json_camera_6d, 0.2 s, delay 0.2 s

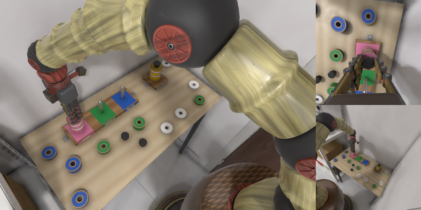R -311 32 740, -12 56 82, -79 -55 26, 32. Base. Camera 793, 12 -55 -82
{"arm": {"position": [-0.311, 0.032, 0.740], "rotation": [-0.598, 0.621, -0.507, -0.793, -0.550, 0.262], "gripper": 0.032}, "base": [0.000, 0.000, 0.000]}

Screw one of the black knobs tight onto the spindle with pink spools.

{"arm": {"position": [-0.310, 0.032, 0.740], "rotation": [-0.994, -0.072, -0.083, 0.013, -0.828, 0.561], "gripper": 0.023}, "base": [0.000, 0.000, 0.000]}
